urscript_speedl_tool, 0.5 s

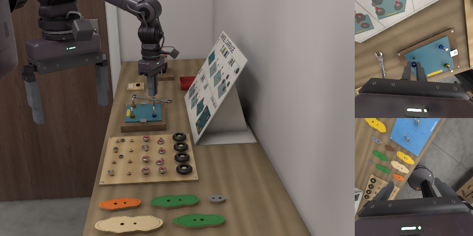R -187 259 662, 0 100 0, -77 0 -64, 110. L -97 491 1390, 0 100 0, -43 0 -90, 13. Base. Camera 571, -1 39 92, 100 2 0

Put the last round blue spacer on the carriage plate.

speedl(in_tool([0.000, 0.000, 0.000, 0.00, 0.00, 0.00]), a=5) # right
rq_move(0) # right
speedl(in_tool([0.000, -0.001, 0.034, 0.00, 0.00, 0.00]), a=5) # left
rq_move(236) # left
set_base([0.000, 0.000, 0.000])
